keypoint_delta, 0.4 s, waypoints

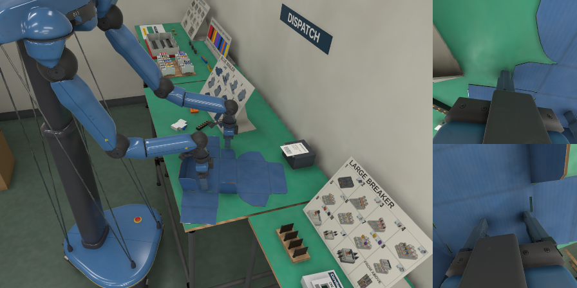R -10 1059 1063, 13 99 -1, -4 0 -100, 80. L 95 1061 1318, 0 100 0, -4 0 -100, 0. Base. Camera 1076, 2 63 78, 100 -4 0

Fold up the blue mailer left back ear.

R501512500502499500502500500 L502506498500500500500500500 B500500500
